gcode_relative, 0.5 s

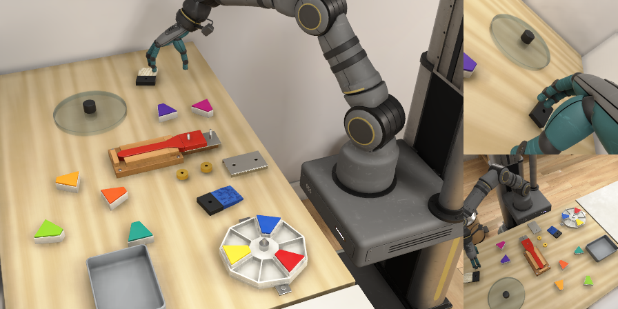R 403 -417 63, 1 5 -100, 97 -24 0, 65, tips 13 0 105, 18 78 105, 3 78 106. Base. Camera 716 878 843, -27 -73 -63, -94 35 0

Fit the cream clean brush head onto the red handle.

G91 G1 X32.5 Y-34.6 Z-10.5 A0.2 B0.0 C-5.2 S65.9
